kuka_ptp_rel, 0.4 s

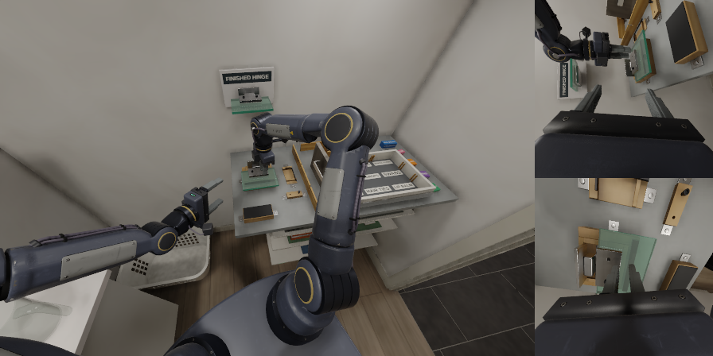R joints 18 34 19 82 147 -68 106, 529 -294 98, 0 0 -100, -100 8 0, 17. L joints 6 34 33 127 -30 -29 72, 447 -76 173, 52 -81 -28, -15 24 -96, 80. Torso joints 542. Base. Head -29 48. Camera 42 -39 655, 58 -33 -74, -49 -87 0

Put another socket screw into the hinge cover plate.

R: PTP_REL {A1 8.61, A2 -3.18, A3 7.16, A4 5.25, A5 -2.82, A6 0.60, A7 -38.40}
R: GRIP(22.3)
